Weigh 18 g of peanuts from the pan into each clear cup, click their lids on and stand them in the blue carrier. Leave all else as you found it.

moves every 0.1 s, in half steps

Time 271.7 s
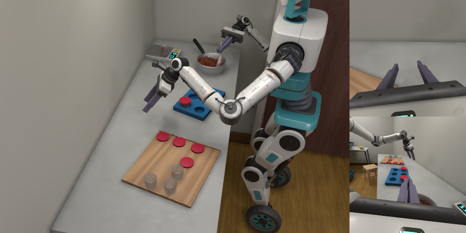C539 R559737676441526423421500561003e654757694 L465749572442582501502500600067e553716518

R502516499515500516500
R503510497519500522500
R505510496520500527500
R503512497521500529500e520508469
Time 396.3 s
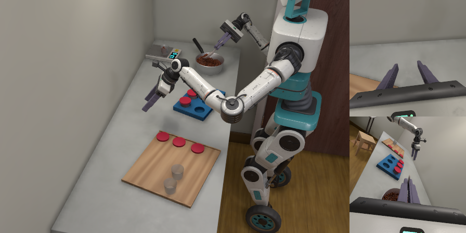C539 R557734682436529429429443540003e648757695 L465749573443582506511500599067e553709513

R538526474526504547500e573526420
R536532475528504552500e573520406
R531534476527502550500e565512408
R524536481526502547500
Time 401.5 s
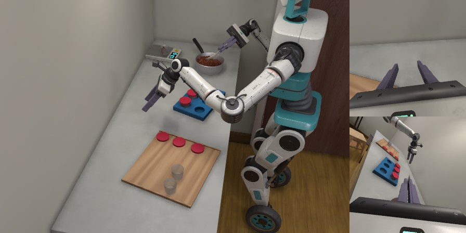C539 R559731672430522432435443550003e660760683 L465749573443582506511500599067e553709513

R472476496470500461500e442490536
R475490499473500466500
R479508500480502475500
R487534500488502487500
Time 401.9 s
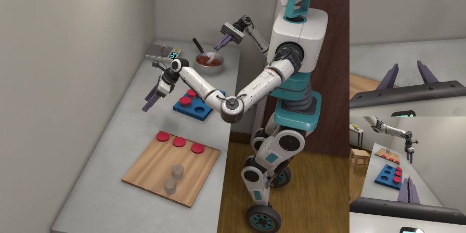C539 R554730671435525428425469558003e650758689 L465749573443582506511500599067e553709513

R496554501
R499556502500500500500
R497544505502500501500
R495528512506500507500
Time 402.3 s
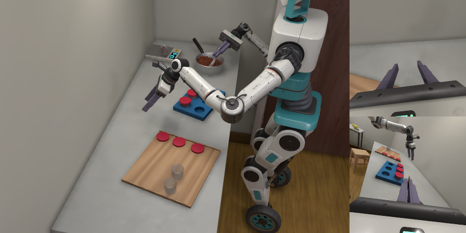C539 R553741672435524428425468558003e654760686 L465749573443582506511500599067e553709513

R492516517512500513500
R491510519515500516500
R492510521513500517500e499502496
R490508522511500516500
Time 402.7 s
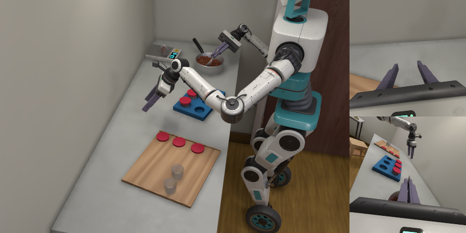C539 R552743676432523430429454554003e655760686 L465749573443582506511500599067e553709513

R489502520510500512500
R486486517503498497500
R485468513497494484500
R495456504499488484500
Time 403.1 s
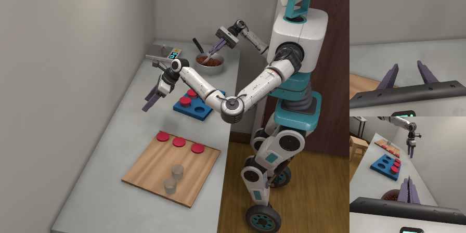C539 R549739679436527428426456550003e649758691 L465749573443582506511500599067e553709513

R510452497506486492500
R521468492512492505500
R528488488514498519500
R533506486517502530500e548520459
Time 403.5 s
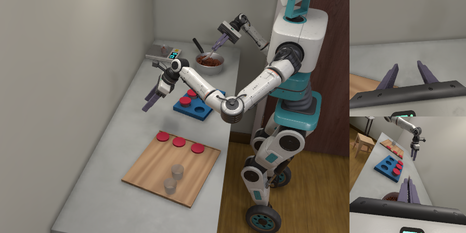C539 R553734678438530428425449543003e648756696 L465749573443582506511500599067e553709513

R535518484522502539500e562524440
R535528484526502547500e572522427
R535534484527504550500
R530534487527504548500
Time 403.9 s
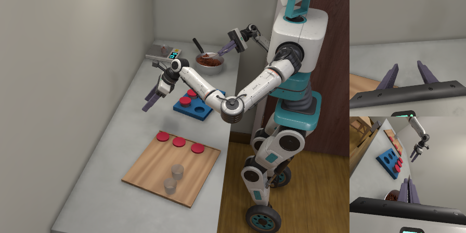C539 R561740674426518435453417531003e664761680 L465749573443582506511500599067e553709513

R522532491526502545500
R513530494521502536500
R508524498517502528500
R504516499512500519500
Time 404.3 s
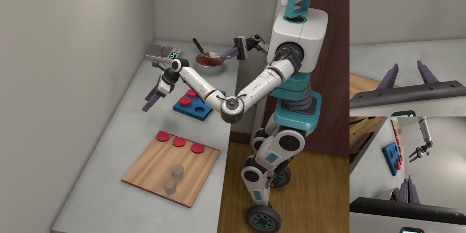C539 R564746673422508438476405518003e672760669 L465749573443582506511500599067e553709513

R502510499507500510500
hold
R500502500
hold
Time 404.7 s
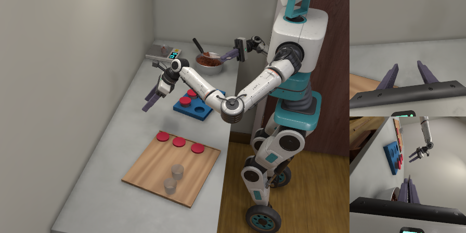C539 R564747673422507438479404516003e673760668 L465749573443582506511500599067e553709513

R500500500501500502500
hold
hold
R502498499499500496500
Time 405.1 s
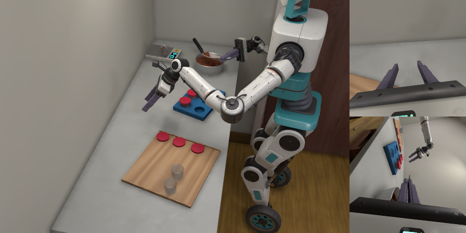C539 R564747673422506438479404516003e673760668 L465749573443582506511500599067e553709513

R502492499496500493500
R502486499492498486500e493502510
R502480501488498481500
R502474506483498472500
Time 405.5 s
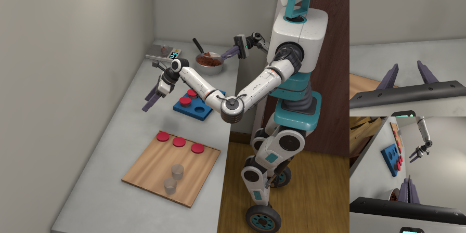C539 R565743673423512437467408523003e672760670 L465749573443582506511500599067e553709513

R500468506480498466500
R495464510478496461500
R491464511476496459500
R486466515475496457500e445490570
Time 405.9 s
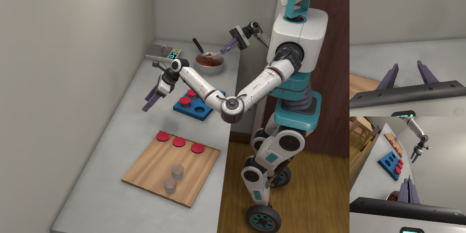C539 R563736675430523432441428536003e666760684 L465749573443582506511500599067e553709513

R482470518473498458500e440486565
R480474518476498459500e443480562
R480480516479498462500e447478555
R482486516483498470500e456480542
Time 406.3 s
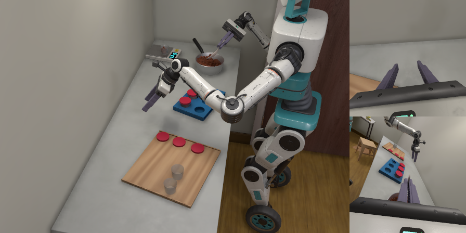C539 R559730679440530426422455545003e653756698 L465749573443582506511500599067e553709513

R485490513485498477500
R490494507489500484500
R495498504495500491500
R498500501500500500500
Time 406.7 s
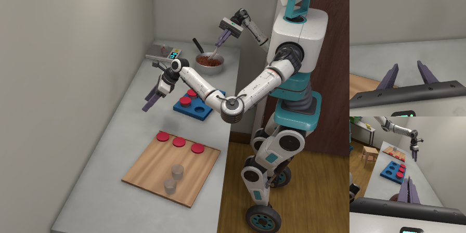C539 R557729681444531424418466547003e648753703 L465749573443582506511500599067e553709513

R504502499504502505500
R511504495508502514500
R516508491512502521500
R518514489517502528500
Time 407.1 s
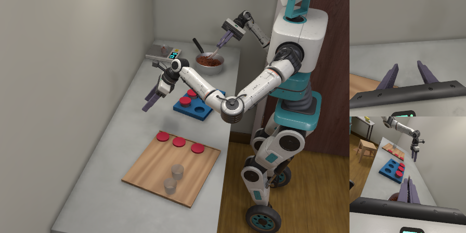C539 R560731679439530427424453545003e652755699 L465749573443582506511500599067e553709513

R519518486519504536500
R519524486522504541500e555522430
R519530488525504543500e553518424
R514532490524504541500
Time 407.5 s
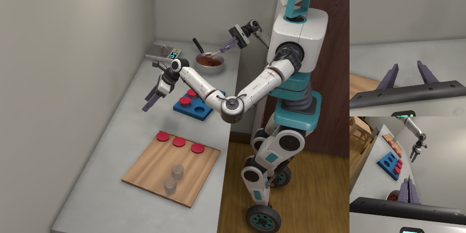C539 R564737677428521434444425536003e664760686 L465749573443582506511500599067e553709513

R510532491521504538500
R507526494518502532500
R503522497516502525500
R499516498511502518500
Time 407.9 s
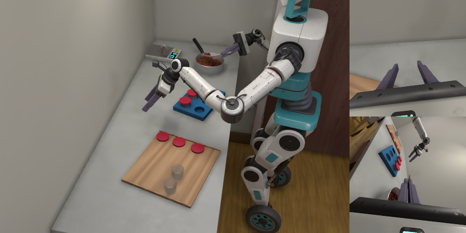C539 R565742676423513437462412528003e671760674 L465749573443582506511500599067e553709513

R499510498505500511500
hold
hold
R500500500502500499500
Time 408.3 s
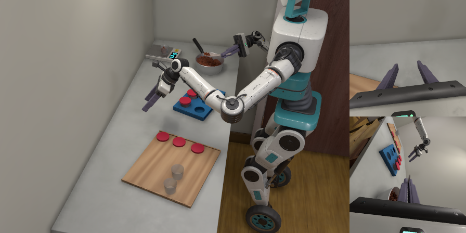C539 R565743675423511437467409526003e672760672 L465749573443582506511500599067e553709513

hold
hold
hold
hold
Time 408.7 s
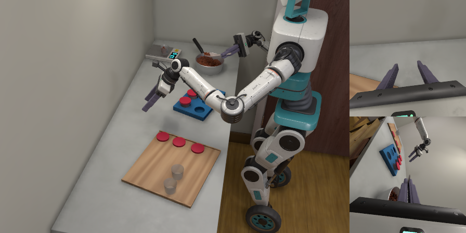C539 R565743675423511437466409525003e672760672 L465749573443582506511500599067e553709513

R500496500497500497500
R501492502495498491500
R499486504493496483500
R499480504491496476500e477500542
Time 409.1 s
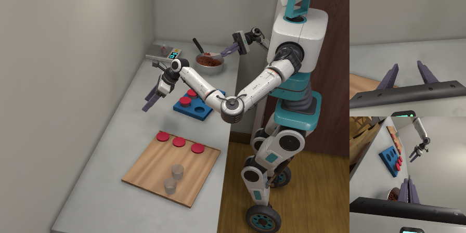C539 R565741676425516436457414528003e670760676 L465749573443582506511500599067e553709513

R495472506486494467500e462496561
R492468509484490459500e449488582
R487468512482490453500
R481470514480490452500
